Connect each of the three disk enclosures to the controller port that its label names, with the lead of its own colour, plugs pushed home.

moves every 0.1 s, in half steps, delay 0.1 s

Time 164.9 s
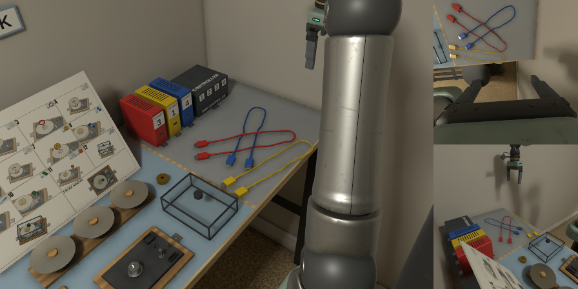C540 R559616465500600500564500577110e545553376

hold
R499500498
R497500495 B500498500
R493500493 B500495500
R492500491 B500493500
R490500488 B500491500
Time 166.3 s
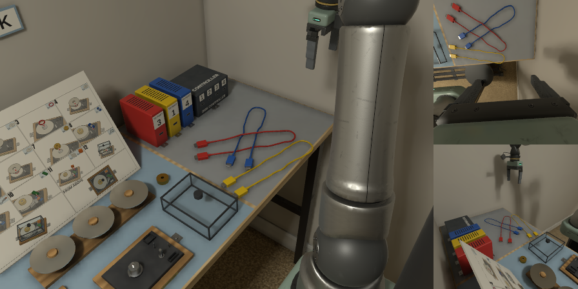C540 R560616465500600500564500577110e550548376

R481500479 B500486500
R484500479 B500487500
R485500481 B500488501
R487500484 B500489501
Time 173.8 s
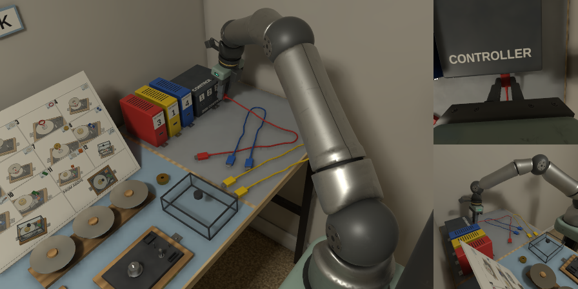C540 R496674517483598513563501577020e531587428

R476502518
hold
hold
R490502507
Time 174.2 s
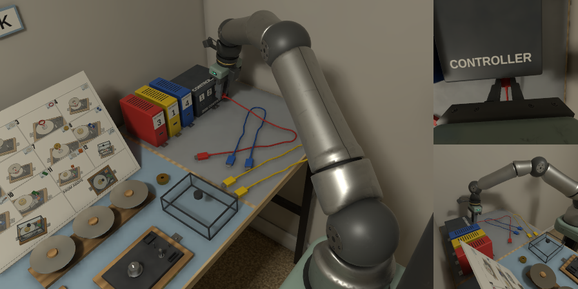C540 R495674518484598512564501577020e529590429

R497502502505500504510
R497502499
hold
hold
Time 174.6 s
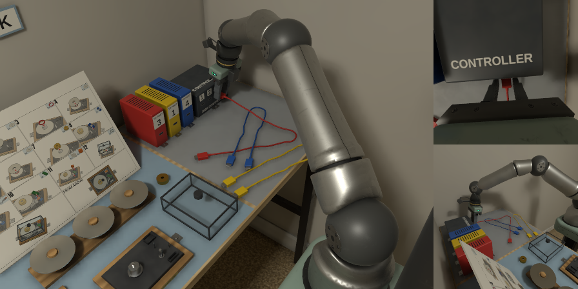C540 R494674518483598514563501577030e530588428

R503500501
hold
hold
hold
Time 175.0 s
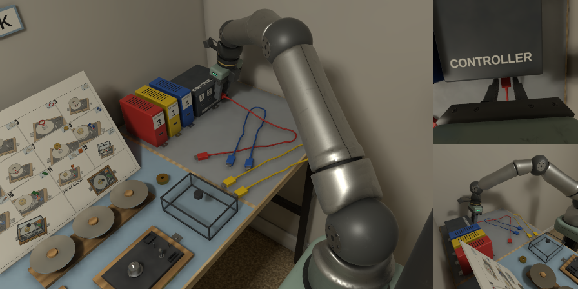C540 R495674518482597514563500577030e530588428

R502478492500496500500
R503460475500490500500
R494460439500476500500
R482476407499462498500
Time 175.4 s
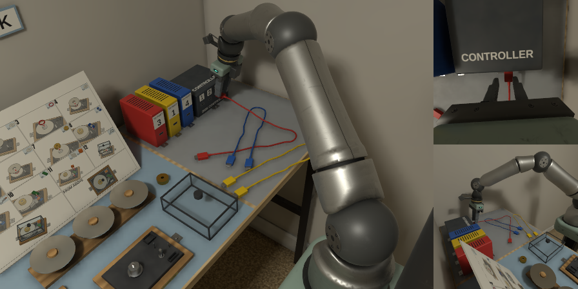C540 R495668514481597513559500581030e531584426

R474486390501458497500
R472494387499456498500
R472498387499454498500
R474498386499456498500
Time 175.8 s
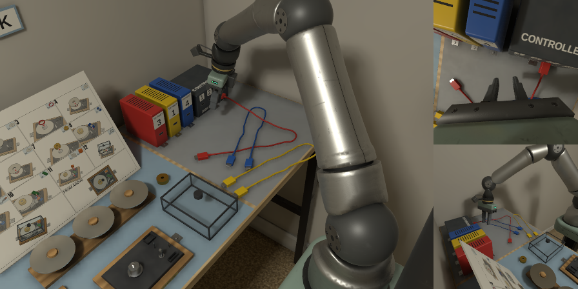C540 R489666490479598507530500596030e534569414

R473500384499456498500
R473506389500456500500
R477512398498460501500
R481514412497466499500
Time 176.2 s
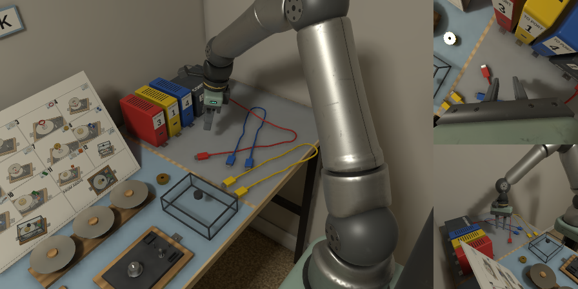C540 R484667465479598500496499600030e537560403

R486514438499474498500
R493510459499484498500
R497506481500492500500
hold
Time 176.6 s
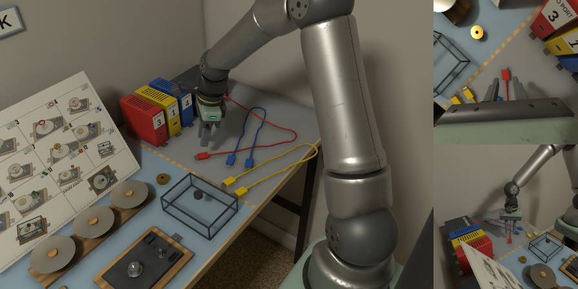C540 R481669453480598496480500598030e537557398

R500500500
hold
hold
R500520500
R500540500
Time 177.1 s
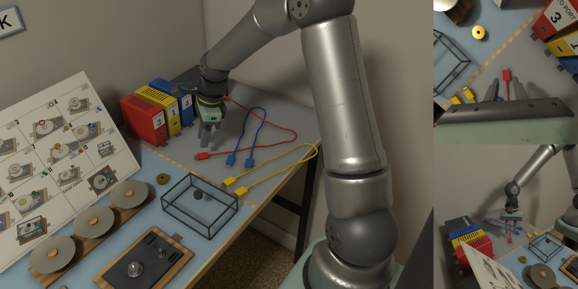C540 R481670452480598496479499598030e537557398

R500550500497500499500
R500546500
R498538501
R500528500
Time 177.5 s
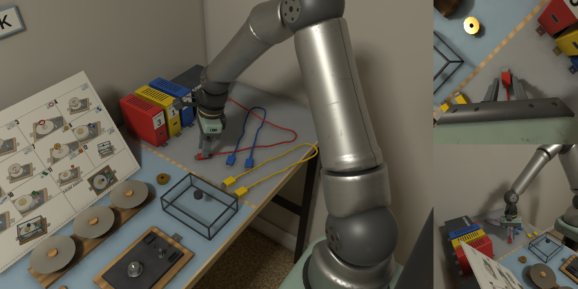C540 R481680452480598495479501598030e535561404

R500516500
hold
hold
R500500500500500500470
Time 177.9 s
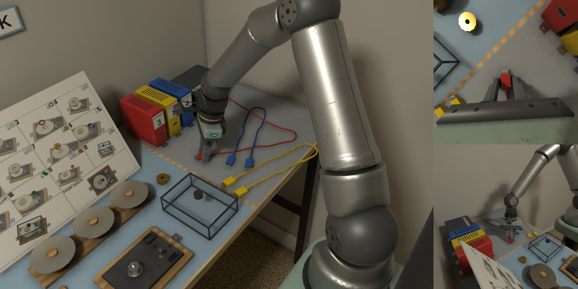C540 R481683452480598495479500598030e534562406

hold
hold
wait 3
R499474503500512500500
R494450506500524500500
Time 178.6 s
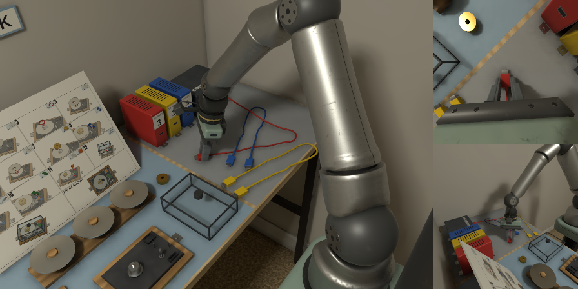C540 R481683452480598495479501598020e534562406

R475448509501542502500
R456464517501558502500
R445480519500566500500
R439494520501568502500
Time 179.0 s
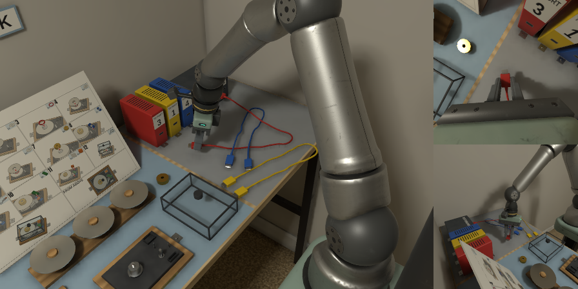C540 R476673455479598502510500600020e531558399

R438504521501562502500
R443506522501554502500
R456506524501540502500
R468506521500526500500
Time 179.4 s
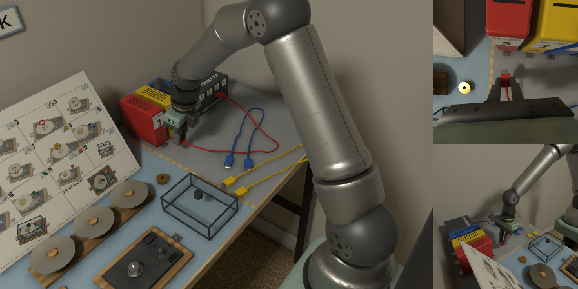C540 R463673459481597512554500584020e519561396

R483504514500512500500
hold
hold
hold
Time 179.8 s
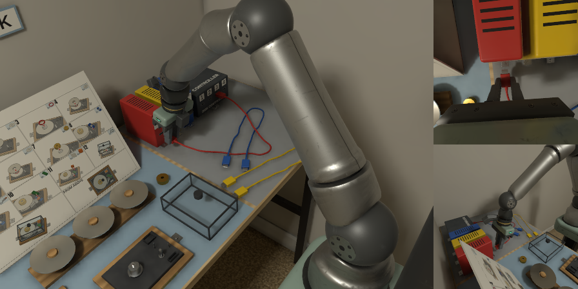C540 R458674462482597514563500578020e514564396

hold
hold
R493500507
R485500514
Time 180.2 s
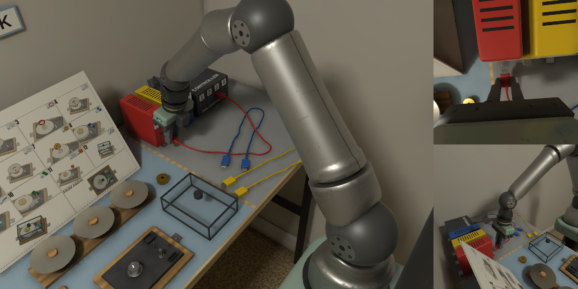C540 R458674462482597514563500578020e514564396

R484500513
R488500510
R488498510
R488500510
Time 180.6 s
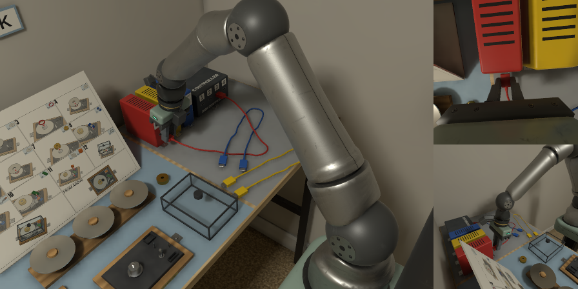C540 R456674465482597514563500578020e512566398

R488500510
R486500511
R483500514
R479500516502500503500
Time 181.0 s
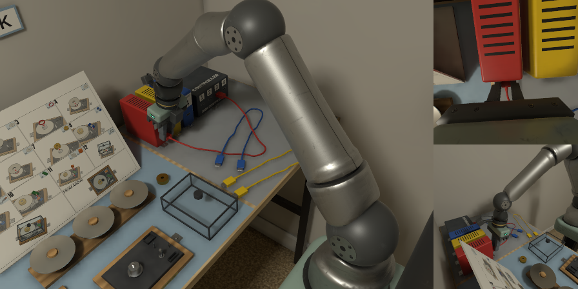C540 R454674466483598513563500578020e511568399

R484500513
hold
hold
R493502507
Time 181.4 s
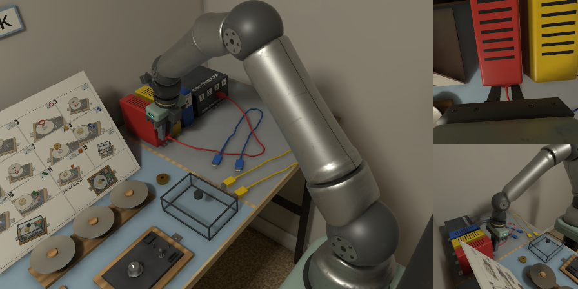C540 R453674467484598512563501577020e510569400

R497502502505498504510
R498502501
R500500500501500502500
hold
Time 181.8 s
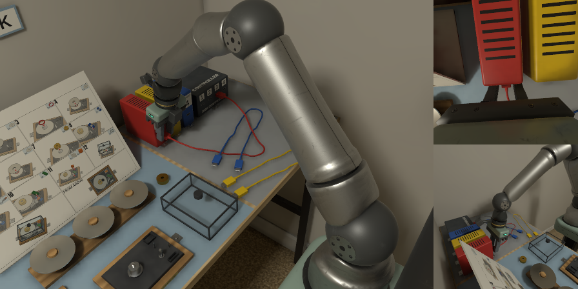C540 R453674467482597514563500578030e511568399

hold
hold
R507478496500492500500
R517458489500480500500
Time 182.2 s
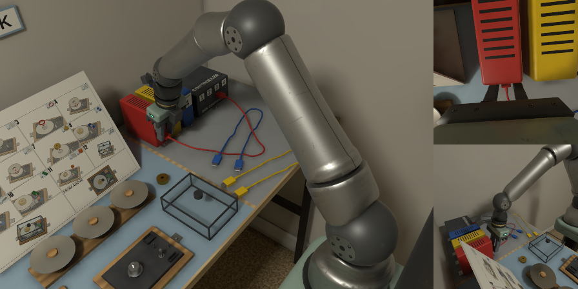C540 R453673467482597514562501578030e511568399

R529462482500462500500
R538480478499444498500
R542490477499434498500
R544496476500432500500
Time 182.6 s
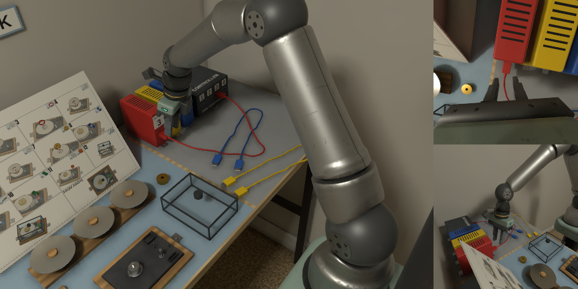C540 R460667463479598507533500594030e520562399

R545498478500432500500
R545498478500432500500
R545498478500432500500
R545498478499432498500
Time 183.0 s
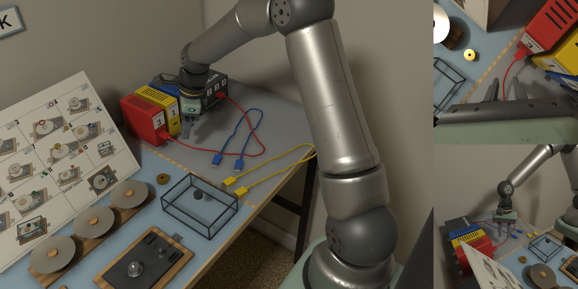C540 R470666458478598496482500598030e531560401

R545500478499430498500
R545502478500432500500
R548504478502432499500
R546508480502432499500
